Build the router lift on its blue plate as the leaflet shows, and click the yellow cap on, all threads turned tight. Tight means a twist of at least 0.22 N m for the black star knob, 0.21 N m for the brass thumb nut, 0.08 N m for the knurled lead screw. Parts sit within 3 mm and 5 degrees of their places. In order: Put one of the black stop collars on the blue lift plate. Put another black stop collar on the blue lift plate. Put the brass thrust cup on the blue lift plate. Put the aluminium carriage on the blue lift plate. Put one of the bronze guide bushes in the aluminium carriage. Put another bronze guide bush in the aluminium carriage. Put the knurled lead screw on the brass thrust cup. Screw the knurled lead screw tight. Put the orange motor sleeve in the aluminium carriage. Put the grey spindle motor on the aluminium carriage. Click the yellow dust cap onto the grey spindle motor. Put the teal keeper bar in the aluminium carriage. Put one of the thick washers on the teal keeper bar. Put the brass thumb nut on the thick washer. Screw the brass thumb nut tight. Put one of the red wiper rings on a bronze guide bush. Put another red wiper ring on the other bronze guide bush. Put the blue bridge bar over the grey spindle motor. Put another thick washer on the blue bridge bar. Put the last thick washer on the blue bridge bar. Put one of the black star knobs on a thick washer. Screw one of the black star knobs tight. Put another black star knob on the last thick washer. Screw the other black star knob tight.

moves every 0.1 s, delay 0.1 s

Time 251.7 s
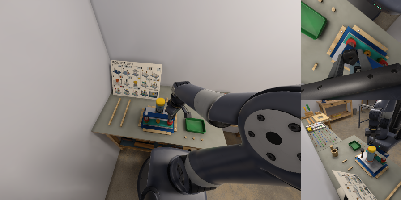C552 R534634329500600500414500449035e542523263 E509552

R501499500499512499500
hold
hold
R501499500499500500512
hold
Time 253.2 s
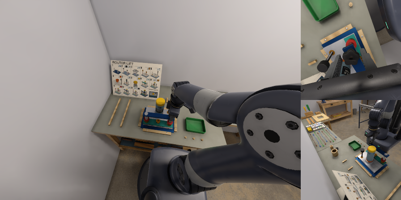C552 R534634328501600499489500401047e542523264 E509552

R501499500500443500500
R501500500500444500500
R500500500500443500500
R500500500500442500500
R501500500500443500500
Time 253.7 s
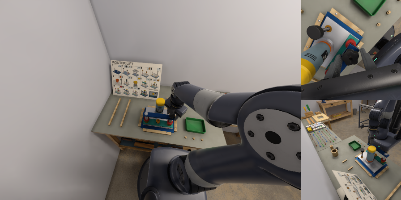C552 R534634328501600500576499435047e542523263 E509552

R501500499499443500500
R500499499499443500500
R500499500500444500500
R501500500500443500500
R501500500500442500500
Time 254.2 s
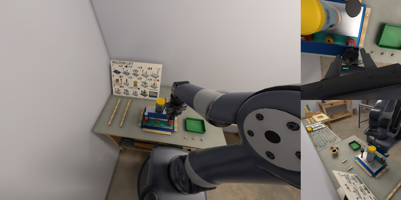C552 R534634328501600499588499547047e542523264 E509552

R501500500500443500500
R500500500500443500500
R500500500500443500500
R501499500500443500500
R501499500500443500500
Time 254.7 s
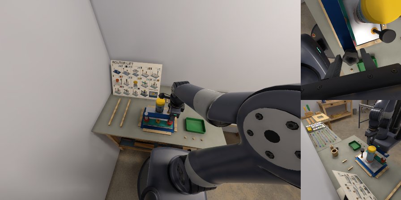C552 R534634328501600499510500599047e542523264 E509552

R501500500500443500500
R500500499500442500500
R500500499500443500500
R501500500500447500460
R501500500500468500460
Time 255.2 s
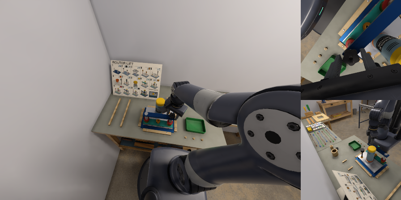C552 R534634328501600500411501546047e542523264 E509552

R500499500500489500460
R501499499500498500490
R501499499500500501490
R501499499500500500490
hold
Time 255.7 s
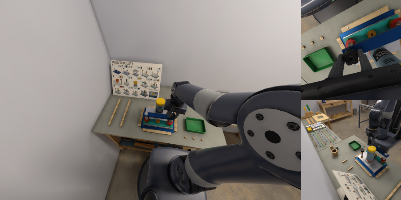C552 R534634328501600500404501528035e542523263 E509552

hold
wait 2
R501499499500525500500
R501500499500549500500
R501500499500557500500
R500500499500557500500
